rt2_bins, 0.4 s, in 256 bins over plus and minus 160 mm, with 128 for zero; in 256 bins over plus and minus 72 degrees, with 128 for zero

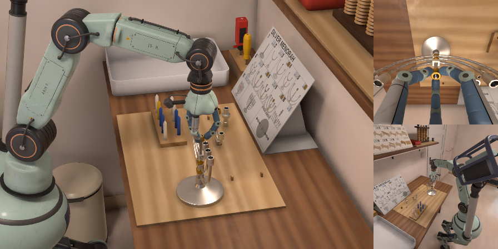R 429 -192 216, -1 0 -100, 57 82 -1, 17, tips 0 -15 146, 14 8 146, -16 9 146. Base. Camera 27 -1601 1201, 21 81 -54, 97 -25 0

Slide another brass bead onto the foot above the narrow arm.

0 128 128 104 128 127 128 251 128 128 128 128 128 128 128 128 128 128 128 128
